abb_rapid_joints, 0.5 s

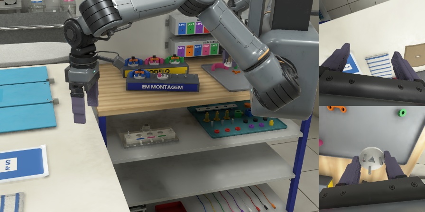R joints 25 134 -66 111 -47 26 42, 158 -666 101, -1 0 -100, -71 70 0, 53. L joints 138 -6 126 78 74 53 -153, 529 415 306, 0 0 -100, 0 100 0, 94. Torso joints 379. Base. Camera 190 1344 770, 14 -90 -42, -99 -17 2
T_ROB_R: MoveAbsJ [25.1,134.0,-65.7,111.2,-46.9,25.7,42.1], vmax, fine, tool0;
T_ROB_R: g_MoveTo 52.8;
T_ROB_L: MoveAbsJ [138.4,-6.2,126.1,78.0,74.2,52.7,-153.4], vmax, fine, tool0;
T_ROB_L: g_MoveTo 94.0;
Set_torso [379.2];
Set_base [0.0,0.0,0.0];

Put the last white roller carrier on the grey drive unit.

T_ROB_R: MoveAbsJ [16.4,128.3,-43.2,114.4,-54.5,24.2,47.4], vmax, fine, tool0;
T_ROB_R: g_MoveTo 47.9;
Set_base [0.1,0.0,0.0];
